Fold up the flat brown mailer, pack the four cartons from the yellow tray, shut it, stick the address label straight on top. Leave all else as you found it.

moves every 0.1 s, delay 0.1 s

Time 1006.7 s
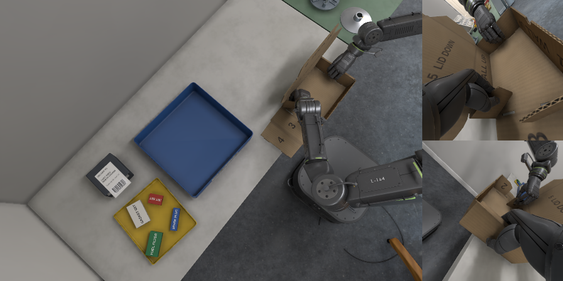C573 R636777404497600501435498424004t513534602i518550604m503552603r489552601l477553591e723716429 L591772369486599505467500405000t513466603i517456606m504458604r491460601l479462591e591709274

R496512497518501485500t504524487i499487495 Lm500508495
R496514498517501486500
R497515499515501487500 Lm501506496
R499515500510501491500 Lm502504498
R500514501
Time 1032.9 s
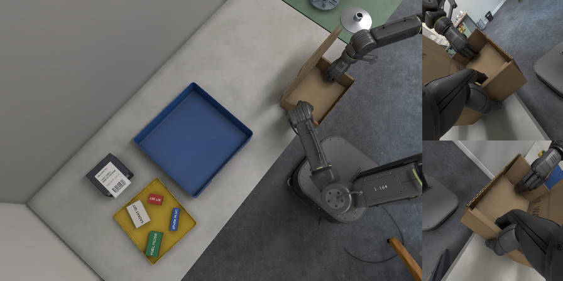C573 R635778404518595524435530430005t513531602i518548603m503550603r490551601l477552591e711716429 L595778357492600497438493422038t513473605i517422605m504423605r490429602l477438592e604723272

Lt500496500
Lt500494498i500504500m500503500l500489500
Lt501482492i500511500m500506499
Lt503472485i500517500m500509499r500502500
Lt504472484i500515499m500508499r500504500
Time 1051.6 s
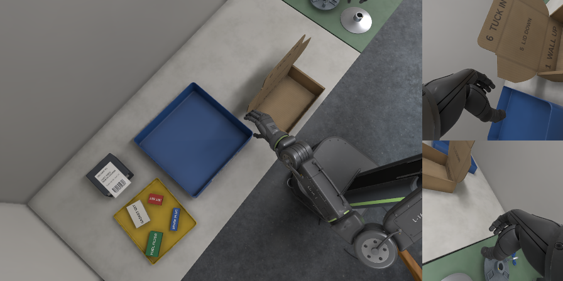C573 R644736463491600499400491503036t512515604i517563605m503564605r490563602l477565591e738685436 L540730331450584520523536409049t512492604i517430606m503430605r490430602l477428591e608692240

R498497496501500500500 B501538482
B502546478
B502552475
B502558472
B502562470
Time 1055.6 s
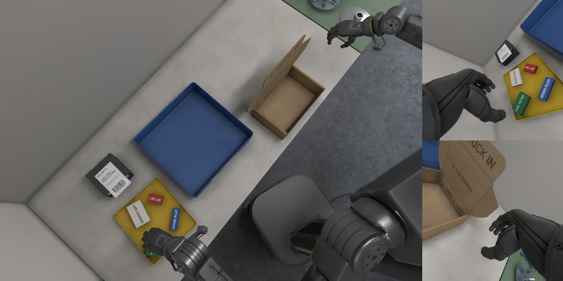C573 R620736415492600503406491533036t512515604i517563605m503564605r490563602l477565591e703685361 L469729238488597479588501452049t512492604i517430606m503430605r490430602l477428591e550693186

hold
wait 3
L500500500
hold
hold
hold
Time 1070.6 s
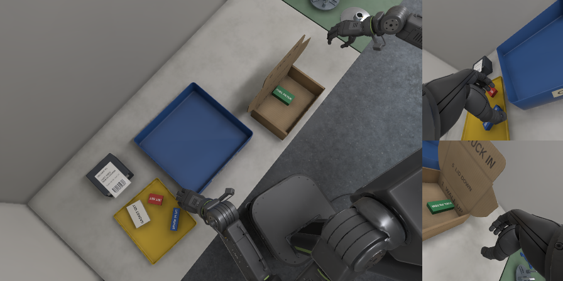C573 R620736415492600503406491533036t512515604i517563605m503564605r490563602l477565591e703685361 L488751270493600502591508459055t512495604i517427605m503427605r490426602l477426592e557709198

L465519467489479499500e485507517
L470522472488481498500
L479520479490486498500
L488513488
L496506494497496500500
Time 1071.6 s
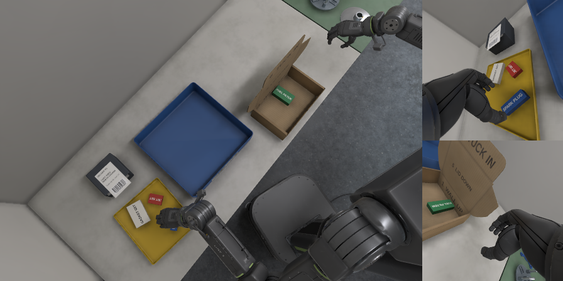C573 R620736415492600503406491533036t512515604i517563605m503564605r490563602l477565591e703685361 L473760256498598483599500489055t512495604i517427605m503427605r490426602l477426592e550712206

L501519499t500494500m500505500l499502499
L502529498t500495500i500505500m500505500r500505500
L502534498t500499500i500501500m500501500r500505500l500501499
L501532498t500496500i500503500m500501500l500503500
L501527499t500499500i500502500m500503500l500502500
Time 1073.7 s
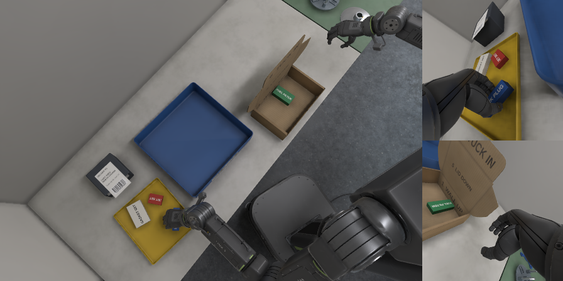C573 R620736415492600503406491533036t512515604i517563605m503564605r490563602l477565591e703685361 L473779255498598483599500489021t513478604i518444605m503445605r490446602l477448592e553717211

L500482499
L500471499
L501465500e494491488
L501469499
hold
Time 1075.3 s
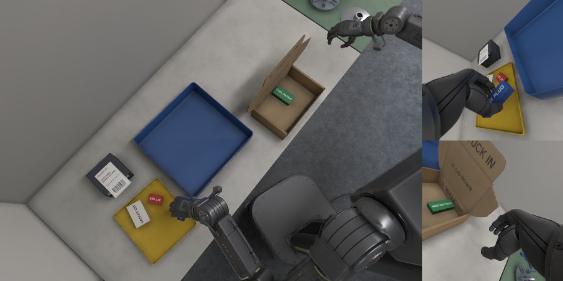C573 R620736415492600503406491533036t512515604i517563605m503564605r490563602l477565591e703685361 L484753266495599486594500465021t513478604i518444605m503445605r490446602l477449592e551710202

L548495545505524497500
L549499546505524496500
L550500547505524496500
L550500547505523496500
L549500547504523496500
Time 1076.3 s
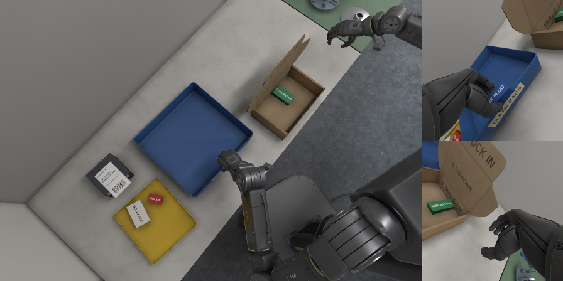C573 R620736415492600503406491533036t512515604i517563605m503564605r490563602l477565591e703685361 L524751306498600498551500414021t513478604i518444605m503445605r490446602l477449592e548714211

L549500548501523498500t498495499m501501500
L549500548501524499500
L550500548501524499500
L550500548501524500500
L550500548500524501500
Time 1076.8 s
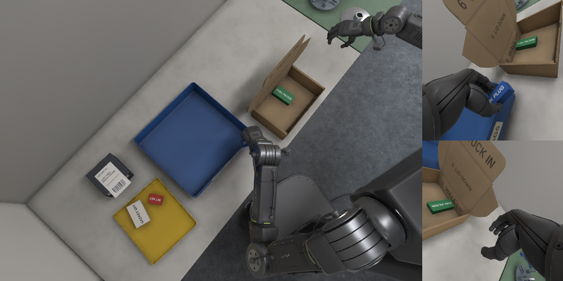C573 R620736415492600503406491533036t512515604i517563605m503564605r490563602l477565591e703685361 L545752327499600499520499402021t512478604i518444605m504445605r489446602l477449592e546720228

L549500548500524502500
L549500548501524502500
L549500548501523503500t501495499
L549499548501523503500
L549499548502523504500
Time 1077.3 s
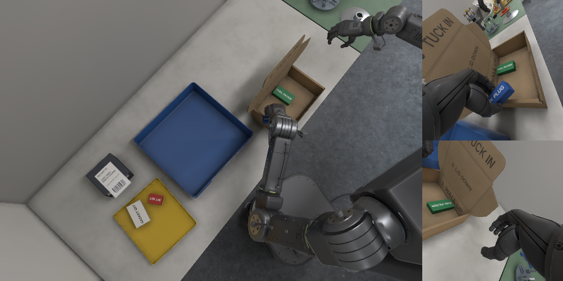C573 R620736415492600503406491533036t512515604i517563605m503564605r490563602l477565591e703685361 L565752347496600500486499401021t512478605i518444605m504445605r489446602l477449592e548723250

L550499548502524504500e502487559
L550500548503524504500e495478562
L548500547503524505500e499475562
L547501546503523505500
L545504544504522504500
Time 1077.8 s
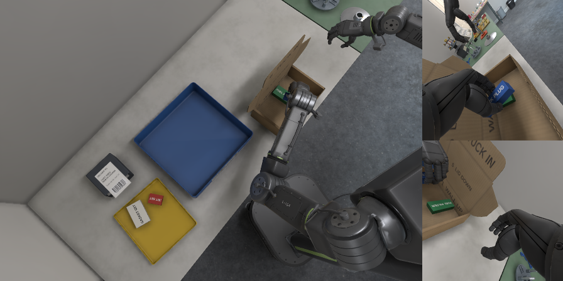C573 R620736415492600503406491533036t512515604i517563605m503564605r490563602l477565591e703685361 L586753368490599505453499412021t513478605i518444605m504445605r489446602l477449592e549717275

L535516533504517504500
L523530521503511503500
L511541509e513495513
L504545503e505493511
L500544500501501500500e502493510
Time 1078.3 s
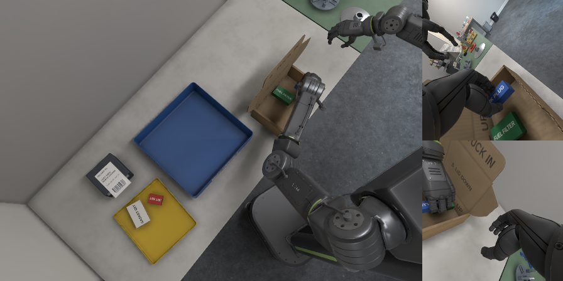C573 R621736415492600503406491533036t512515604i517563605m503564605r490563602l477565591e703685361 L598763380486599510437499422021t513478605i518444605m504445605r489446602l477449592e558712290

L498540499e503493510
L499532499501500500500e504493510
L499525498e505493509
L499515498e504495507
hold
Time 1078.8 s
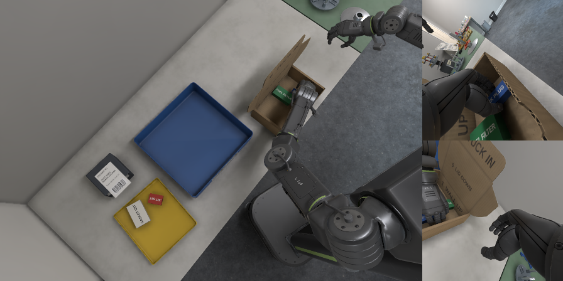C573 R620736415492600503406491533036t512515604i517563605m503564605r490563602l477565591e703685361 L597778380486599511437500423021t513478605i518444605m504445605r489446602l477449592e559709294

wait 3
Lt500496499i500502499
Lt500499500i500501500m500501500r500501500
Lt500501500i500499500m500499500r500499500l500499500
Lt500501500i500499500m500498500r500498500l500498500
Lt500502500i500498500m500497500r500497500l500497500
Lt500503500i500497500m500497500r500497500l500497500
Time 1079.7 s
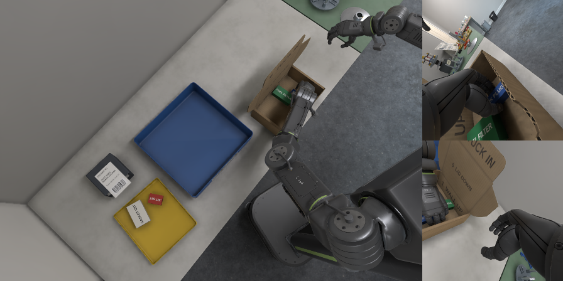C573 R620736415492600503406491533036t512515604i517563605m503564605r490563602l477565591e703685361 L597779380486598511437500423023t513479605i518443605m504444605r489445603l477448592e559709294

Lt500505500i500494500m500494500r500493500l500493500
Lt500510500i500490500m500490500r500490500l501486500
Lt500514500i500486500m500486500r500485500l499480499
Lt500517500i500484500m500484500r500486500l499481497
Lt500513500i500487500m500487500r500486499l499487497
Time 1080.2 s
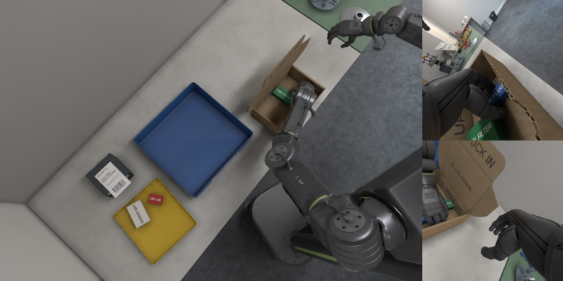C573 R620736415492600503406491533036t512515604i517563605m503564605r490563602l477565591e703685361 L597779380486598511437500423045t513490605i518432606m504432606r489433603l477432592e559709294

Lm500491500l500493498
Lm500494500
Lr500498500
L500497499m500500499
L500486499e490493504
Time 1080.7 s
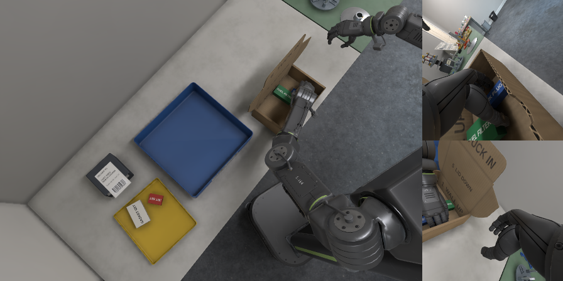C573 R620736415492600503406491533036t512515604i517563605m503564605r490563602l477565591e703685361 L597779380486598511437500422072t512503605i518419606m504417606r489419602l477418589e559709294

L500473499m500501500e481490504
L499455499501500499500
L498445496502500498500
L490444489504496496500
L480452481505491494500
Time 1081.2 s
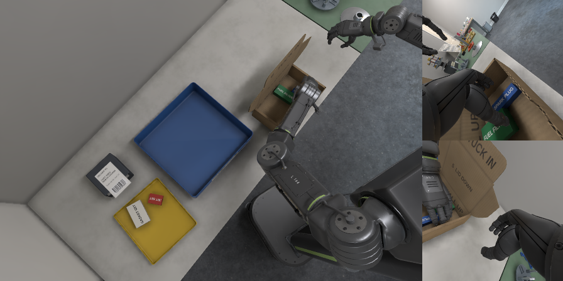C573 R620736415492600503406491533036t512515604i517563605m503564605r490563602l477565591e703685361 L597767380487598512437501423071t512503605i518419606m504418605r489418602l477418589e551706295

L469468471505485493500
L461483465505481492500e472517449
L456494461505479492500e477520441
L455498460506478493500e482518439
L455499459506477494500
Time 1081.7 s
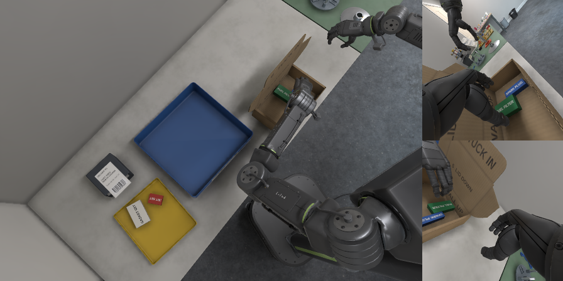C573 R620736415492600503406491533036t512515604i517563605m503564605r490563602l477565591e703685361 L585754369494598517454513412071t512503605i518419606m504418605r489418602l477418589e538710278

L455498459506477494500
L455498459505477495500
L455499460505477495500
L455499460506477496500
L455499460506476496500
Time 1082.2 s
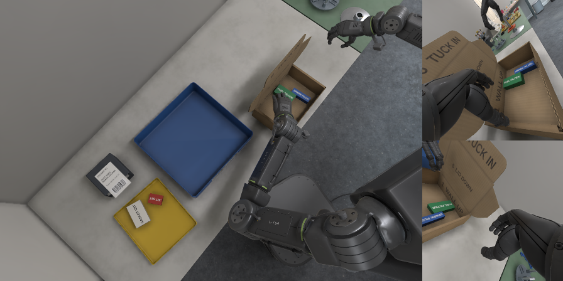C573 R620736415492600503406491533036t512515604i517563605m503564605r490563602l477565591e703685361 L567752353496597524487523404071t512503605i518419606m504418605r489418602l477418589e533715252

L455499459506476497500
L455499459505476497500
L455499460505476498500
L455499460504476498500e506492457
L455499461504476498500
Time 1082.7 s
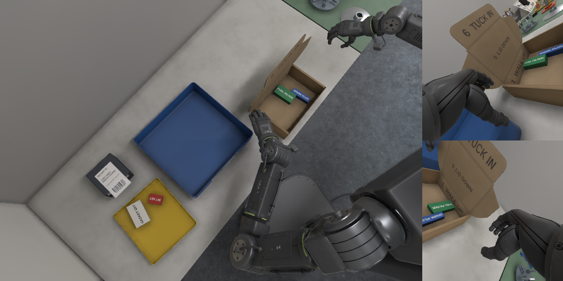C573 R620736415492600503406491533036t512515604i517563605m503564605r490563602l477565591e703685361 L548751337492595530521531407071t512503605i518419606m504418605r489418602l477418589e535714229

L454500462504476498500
L453500463504476498500
L452501464503476498500
L451501464503476498500
L451501465503476498500e507493480
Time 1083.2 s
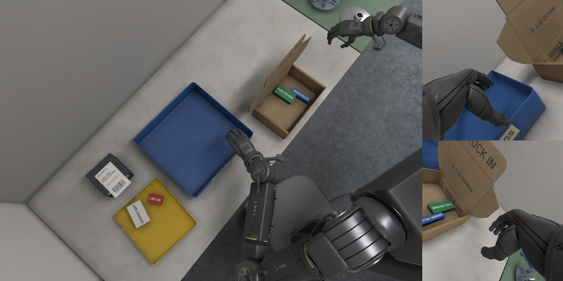C573 R620736415492600503406491533036t512515604i517563605m503564605r490563602l477565591e703685361 L529751321485594532552535422071t512503605i518419606m504418605r489418602l477418589e538710214

L450501465502476497500
L450501465502476497500
L450501465501476496500
L451501465501476496500
L450500465501476495500e500496494
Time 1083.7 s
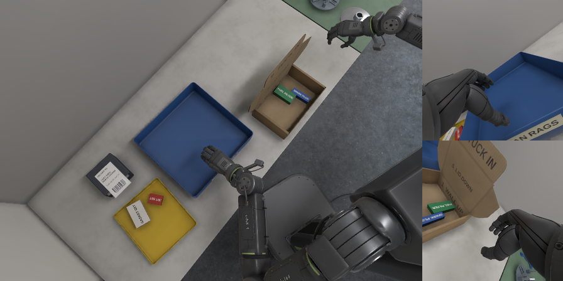C573 R620736415492600503406491533036t512515604i517563605m503564605r490563602l477565591e703685361 L508751307480593529577534445071t512503605i518419606m504418605r489418602l477418589e540707207

L450500465501476495500e498496496
L450500465501476495500e496496498
L450501465502476495500e497497500
L450501465502477495500e496498501
L450501464502477495500e495499503
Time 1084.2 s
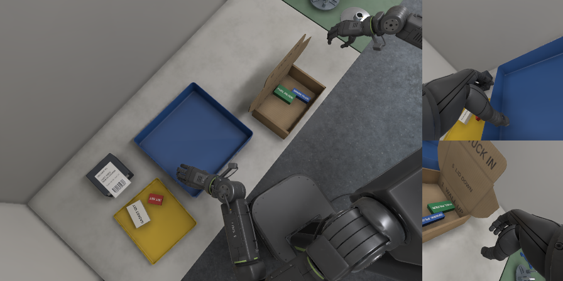C573 R620736415492600503406491533036t512515604i517563605m503564605r490563602l477565591e703685361 L487751294478594524593528475071t512503605i518419606m504418605r489418602l477418589e539705204

L450500464503477494500e493499505
L450500464503477494500e491499507
L450500465504477493500e489498509
L450500465504478493500
L450500465505478493500
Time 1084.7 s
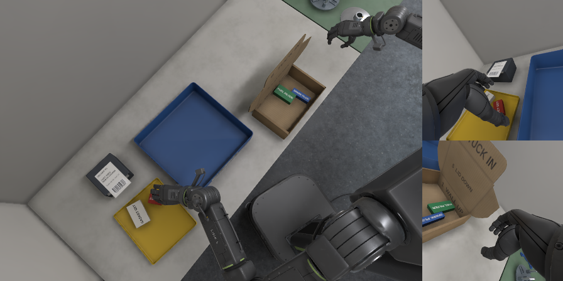C573 R620736415492600503406491533036t512515604i517563605m503564605r490563602l477565591e703685361 L466751279479595522598519508071t512503605i518419606m504418605r489418602l477418589e536704206

L451503465505478493500
L454510467506478494500
L457517469506479494500
L464521473506482494500e486502523
L472520478505485494500
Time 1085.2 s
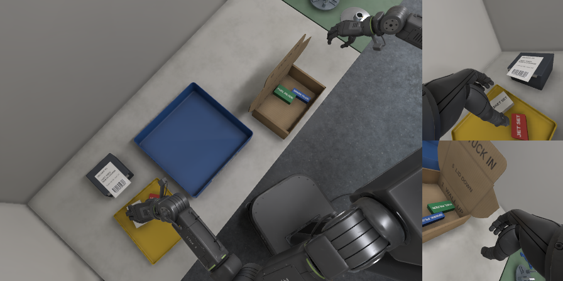C573 R620736415492600503406491533036t512515604i517563605m503564605r490563602l477565591e703685361 L446754266482595524592507539071t512503605i518419606m504418605r489418602l477418589e531705213

L483514486
L493507492502495498500
L499502497
hold
hold
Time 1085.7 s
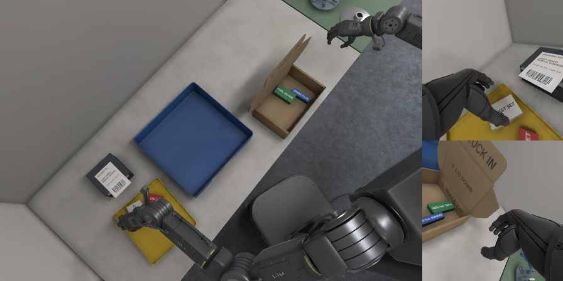C573 R620736415492600503406491533036t512515604i517563605m503564605r490563602l477565591e703685361 L438759260484595527586500552071t512503605i518419606m504418605r489418602l477418589e528705218

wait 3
L501499500
hold
hold
L501509500
L500519500
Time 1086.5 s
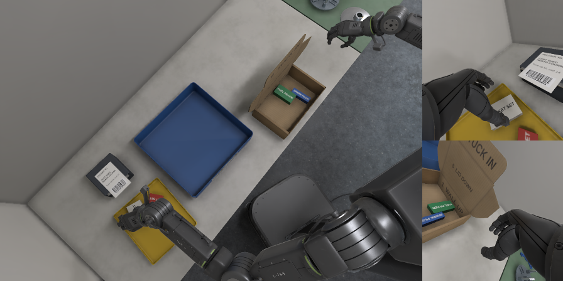C573 R620736415492600503406491533036t512515604i517563605m503564605r490563602l477565591e703685361 L438759260484595527586500552071t512503605i518419606m504418605r489418602l477418589e528705218

L500529500
L500533500
L501531499
L501527499
L502523499
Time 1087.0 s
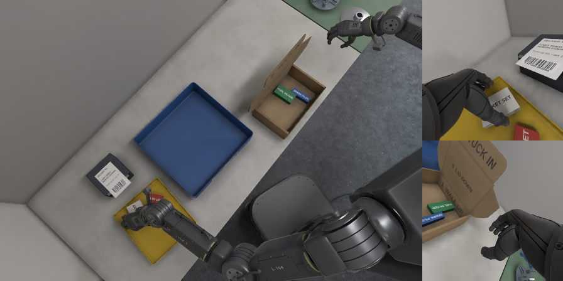C573 R620736415492600503406491533036t512515604i517563605m503564605r490563602l477565591e703685361 L438772260484595527586499552071t512503605i518419606m504418605r489418602l477418589e528708224

L501519500
L501513499
hold
L501501499
hold
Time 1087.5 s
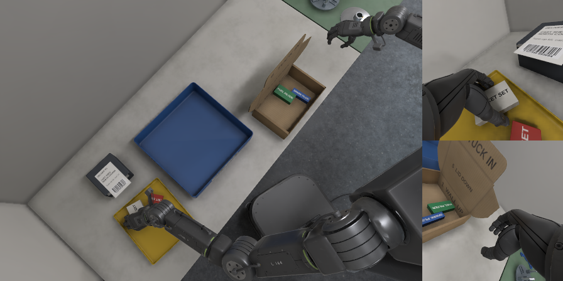C573 R620736415492600503406491533036t512515604i517563605m503564605r490563602l477565591e703685361 L438778260484595527586500552071t512503605i518419606m504418605r489418602l477418589e528709229

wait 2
Lt500498500i500502500m500502500r500503500l500502501
Lt500492500i500507500m500508500r500509500l500507503
Lt500489500i500511500m500512500r500512500l500511502
Lt500490500i500510500m500511500r500506500l500508502
Lt500498500i500501500m500501500r500504500l500503500
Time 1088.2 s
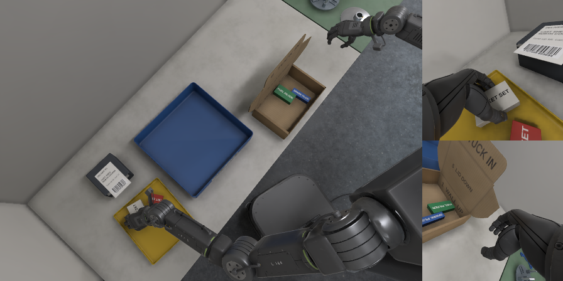C573 R620736415492600503406491533036t512515604i517563605m503564605r490563602l477565591e703685361 L438778260484595527586500552054t513495605i518428606m504428606r489428602l477428592e528709229

Lt500497500m500498500
Lt500494500i500500499m500499500
Lt500495500i500502500m500501500r500501500l500502500
L501498499
L501487499
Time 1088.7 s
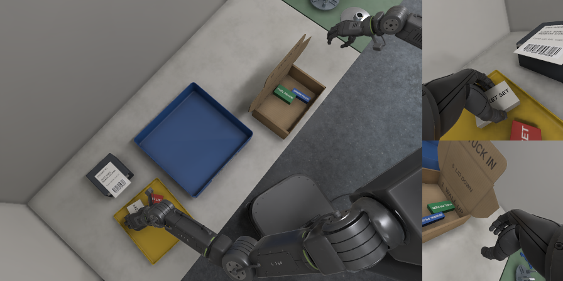C573 R620736415492600503406491533036t512515604i517563605m503564605r490563602l477565591e703685361 L438778260484595527586500552054t513494605i518427605m504427606r489429602l477430592e528709229

L501475499l500499500
L501466500
L501465500500501500500t499496500e497490482
L501475500
hold
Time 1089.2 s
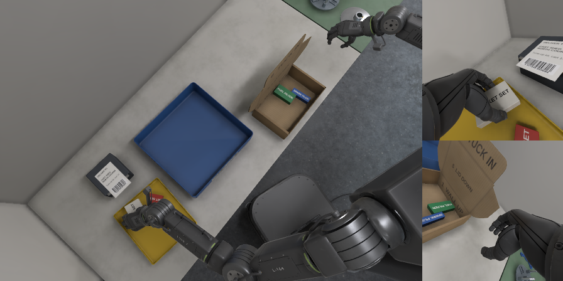C573 R620736415492600503406491533036t512515604i517563605m503564605r490563602l477565591e703685361 L438767260484595526586500551054t513494605i518428606m504428606r489429602l477429592e529708223

L501495500500500500500
hold
hold
L501499499
L504494501500502500500
L510484506500504500500
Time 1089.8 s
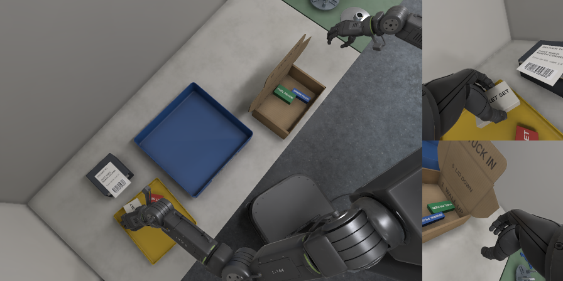C573 R620736415492600503406491533036t512515604i517563605m503564605r490563602l477565591e703685361 L438765261484595526586500551054t513494605i518428606m504428606r489429602l477429592e528706221

L520472513501507502500
L530463520502509504500
L540464526503510508500
L548473531505511511500e526507477
L554484534506511513500e533514483
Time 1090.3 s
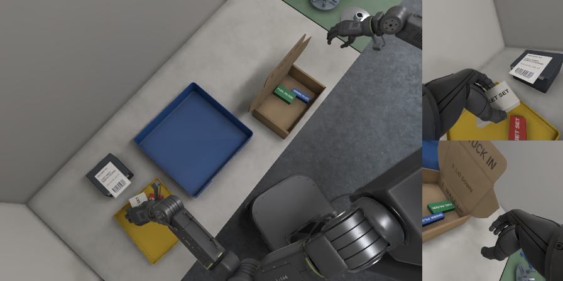C573 R620736415492600503406491533036t512515604i517563605m503564605r490563602l477565591e703685361 L446755267483594529590503543054t513494605i518428606m504428606r489429602l477429592e532706213

L557493536508510513500e537518490
L557498537508510513500e540521496
L557501538509510512500e541522500
L557502538509510512500e541521503
L557501538509510510500
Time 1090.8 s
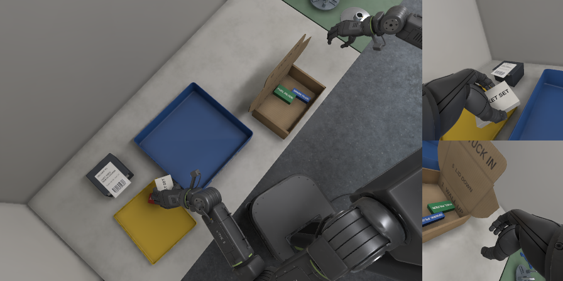C573 R620736415492600503406491533036t512515604i517563605m503564605r490563602l477565591e703685361 L469751282471586541594517530054t513494605i518428606m504428606r489429602l477429592e547713209

L557501537508511509500
L556501537507511507500e536514508
L555501537506512506500e533512509
L555501537506512505500e529510509
L555501537505512504500e526508510
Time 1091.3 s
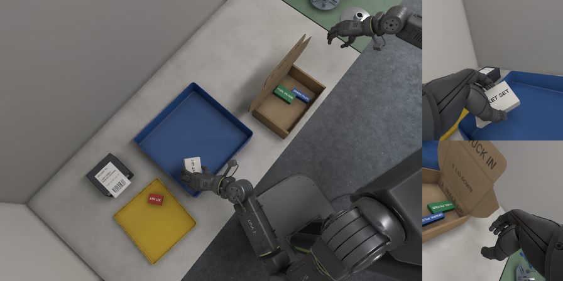C573 R620736415492600503406491533036t512515604i517563605m503564605r490563602l477565591e703685361 L492751299467577554595527518054t513494605i518428606m504428606r489429602l477429592e564720212

L554500537503512502500
L554500537502513501500
L553500537501514500500
L554500537499514499500e509506514
L553500537497514498500e504506516
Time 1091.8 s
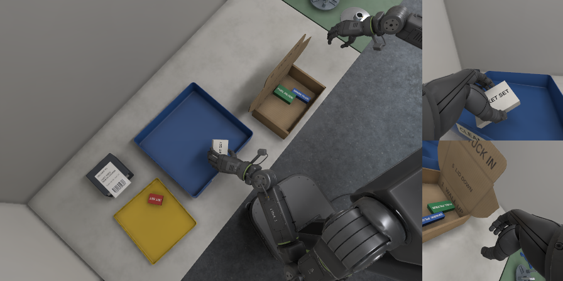C573 R620736415492600503406491533036t512515604i517563605m503564605r490563602l477565591e703685361 L515751316475574563595530502054t513494605i518428606m504428606r489429602l477429592e574723217

L553500537496514497500e500507519
L553499538495515496500e491507521
L553500538493516496500e484507525
L553500538491516496500e485507530
L553500538489516496500e483506536
